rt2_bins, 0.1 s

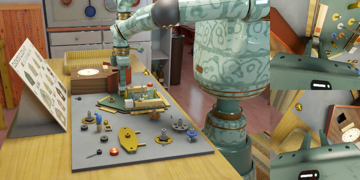R 399 -330 177, 0 0 -100, 50 86 0, 29. L 458 -74 74, 0 0 -100, 0 100 0, 20. Base. Camera 641 1027 475, -20 -91 -36, -98 21 -1

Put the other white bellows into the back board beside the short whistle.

0 128 128 128 128 128 128 188 128 128 126 128 128 128 215 128 128 128
